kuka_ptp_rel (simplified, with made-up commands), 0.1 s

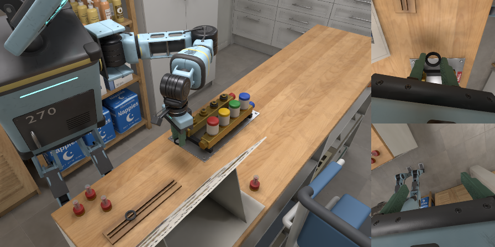R joints 40 132 6 116 -42 92 -157, 307 -394 345, 0 0 -100, 0 -100 0, 110. L joints 116 64 -92 125 -88 90 -33, 402 286 96, 0 0 -100, -100 6 0, 31. Torso joints 440. Base. Camera 989 -93 763, -62 43 -65, 59 80 -3

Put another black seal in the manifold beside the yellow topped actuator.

L: PTP_REL {A1 0.12, A2 4.42, A3 0.70, A4 1.06, A5 0.36, A6 0.82, A7 -3.33}
L: GRIP(1.2)
